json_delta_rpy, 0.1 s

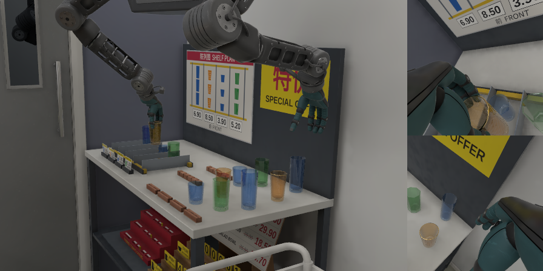R 195 -284 269, -13 21 -97, 99 -2 -14, 96, tips 15 -12 123, 21 106 124, 4 106 125, -13 107 122. L 305 458 169, 0 1 -100, -90 -43 0, 45, tips 15 -15 124, 24 -74 125, 6 -75 125, -10 -43 56. Base. Camera -1003 -910 519, 75 63 -20, 65 -76 1

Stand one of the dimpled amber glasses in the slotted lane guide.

{"left": {"position": {"x": 15.9, "y": 16.8, "z": -3.8}, "grip": 0.31}}
